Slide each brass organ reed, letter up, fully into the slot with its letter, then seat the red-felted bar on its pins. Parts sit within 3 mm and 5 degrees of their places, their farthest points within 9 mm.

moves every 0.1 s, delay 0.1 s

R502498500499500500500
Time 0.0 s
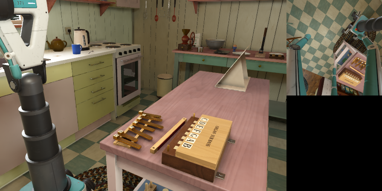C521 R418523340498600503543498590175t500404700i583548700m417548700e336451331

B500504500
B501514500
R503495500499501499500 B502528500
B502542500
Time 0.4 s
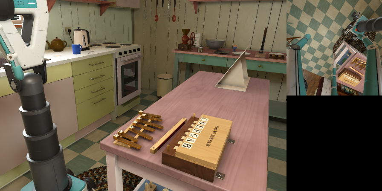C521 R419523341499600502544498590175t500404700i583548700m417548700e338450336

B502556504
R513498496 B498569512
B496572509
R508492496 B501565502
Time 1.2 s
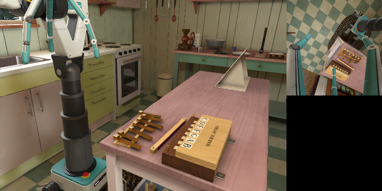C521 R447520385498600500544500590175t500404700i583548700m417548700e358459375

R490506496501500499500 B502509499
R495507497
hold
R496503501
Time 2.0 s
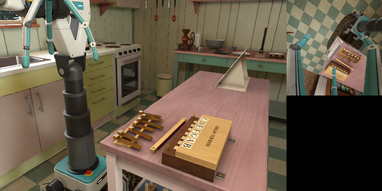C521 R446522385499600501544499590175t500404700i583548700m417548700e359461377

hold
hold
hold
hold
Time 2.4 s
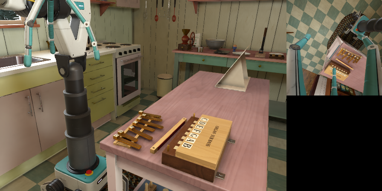C521 R446522386499600501544499590175t500404700i583548700m417548700e359461377

R499501502
R498503502
R497506501501500499500e494510500
R496509501502500499500
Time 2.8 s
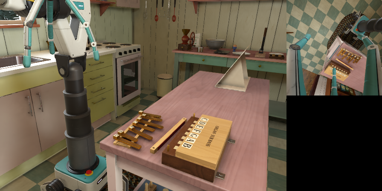C521 R445523386499600502544499590175t500404700i583548700m417548700e358462377

R495512501503500499500e491518499
R495515502503500499500e491523498
R495519504503500498500e491529498
R497522506504499498500e493533497
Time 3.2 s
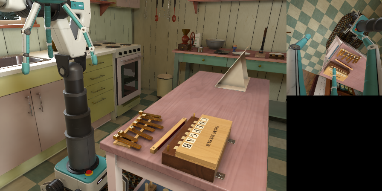C521 R444527386501600505544495589175t500404700i583548700m417548700e356468376

R500524509505497498500e496539495
R503526512505495498500e499539495
R508527516505494498500e505541495
R512528520505492498500
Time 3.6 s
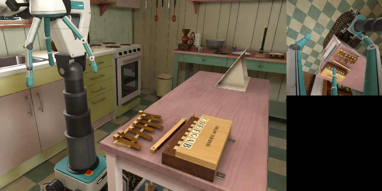C521 R444535389503599511540489591175t500404700i583548700m417548700e355480375

R517528524505491497500e517541492
R522527527504489497500e522534492
R526524530503487497500e527527492
R528522533502485498500e532524491
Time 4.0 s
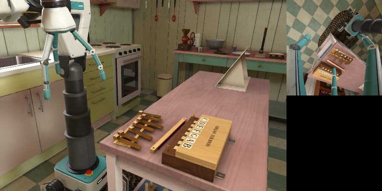C521 R450543397504599516530483594175t500404700i583548700m417548700e362495372

R529519535501483498500e536522491
R529516535499482498500e541517492
R529512536498482498500e542512492
R528509535496482499500e544506492
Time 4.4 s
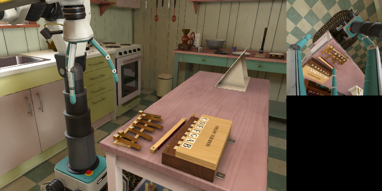C521 R459549408503599517511483598175t500404700i583548700m417548700e376503370

R526507533495482499500e543501493
R524505530494482499500e543497495
R521503527493483499500e540494496
R518502523493485499500e537491498
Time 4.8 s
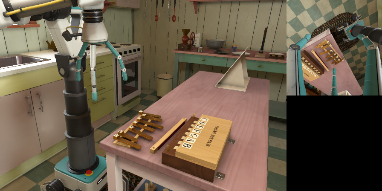C521 R466551417501599512492489599175t500404700i583548700m417548700e391503368

R516501520493486500500e534488498
R513500516493488500500e529488499
R510500513494490500500e522487499
R508500511495492500500e518488500
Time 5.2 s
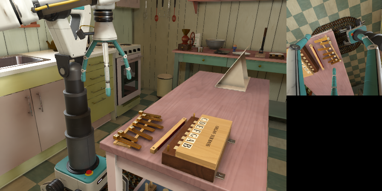C521 R471551422500600504478496597175t500404700i583548700m417548700e402501368

R505500508496494500500e512489500
R503500506497496500500
hold
hold
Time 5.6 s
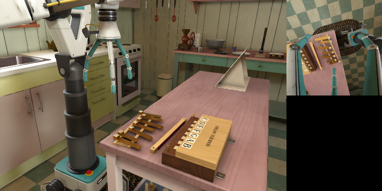C521 R472551423500600500472500596175t500404700i583548700m417548700e406499368

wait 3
R500501502
R500501503
hold
R500501503
hold
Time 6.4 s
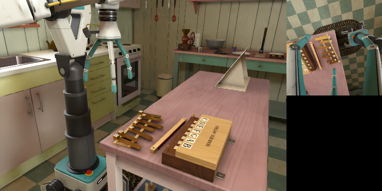C521 R472551424500600500472500596175t500404700i583548700m417548700e407499368

hold
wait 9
R503505507500498499500t500502500i499499500m501499500
R506510513499495499500t500507500i494497500m506497500
R512518523499490498500t500512500i490494500m510494500
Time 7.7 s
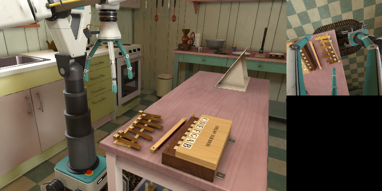C521 R473552425500600500470500596173t500407700i580546700m420546700e408499369

R517524531499485498500t500512500i490494500m510494500
R521529537498480497500t500511500i491495500m509495500
R523531540498476497500t500511500i490495500m510495500
R523532542497473496500t500511500i491495500m509495500
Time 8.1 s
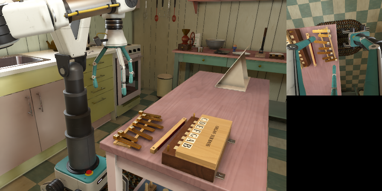C521 R479560435503600499453502588141t500424700i567539700m434539700e419504372

R523531542497471496500t500511500i491494500m509494500
R523532542496470496500t500511500i491494500m509494500
R523532542496470496500t500511500i490495500m510495500e538511518
R523532541496471496500t500511500i490495500m510495500
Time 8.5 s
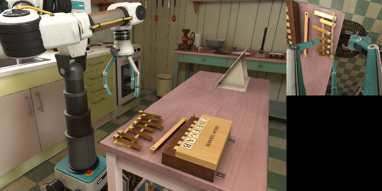C521 R486570448507600497427508568111t500440700i554531700m446531700e432510378

R523533541496473496500t500511500i490494500m510494500
R523534540496475497500t500512500i490494500m510494500
R522536539496479498500t500512497i490494500m510494500
R520537536497485498500t500512485i490494491m510494491
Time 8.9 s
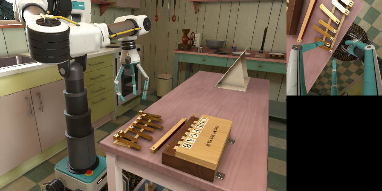C521 R494580461512599495412513545080t500456699i541524700m459524700e444515387

R517538532498491499500t500512473i490494480m510494480
R513534524t500511474i490494470m510494470
R508528515500498499500t500511485i491495479m509495479
R504519508t500504495i492496490m508496490
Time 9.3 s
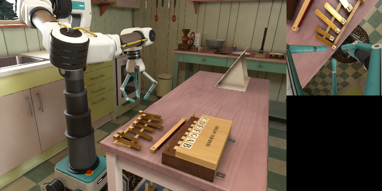C521 R499591469513599494408514538044t500473668i525514669m475514670e450521394

Rt500503499i498499498m502499498
Rt500501500i499499499m501499499
Rt500504499i497498498m503498498
Rt500501500i498499500m502499500
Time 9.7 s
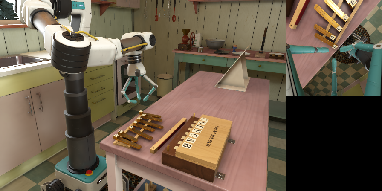C521 R499593470513599495408514537036t500476667i521512667m479512667e450522394

Rt500503499i497498499m503498499
R499502501t500502501i499499501m501499501
R500508500t500501500i498499500m502499500
R501516499t500504498i494497498m506497498
R502524498t500500501i500500501m500500501
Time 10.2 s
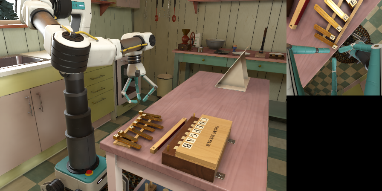C521 R499595470513599495408514537029t500479667i518510667m482510667e450523394

R502529499500499500500t500499501
R501530499
R500528501
R498522501500500500500
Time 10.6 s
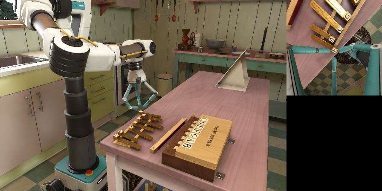C521 R500603469513599495408514537030t500479667i518510668m482510668e448527395

R497514503
R496508503
R497505503
R498505502
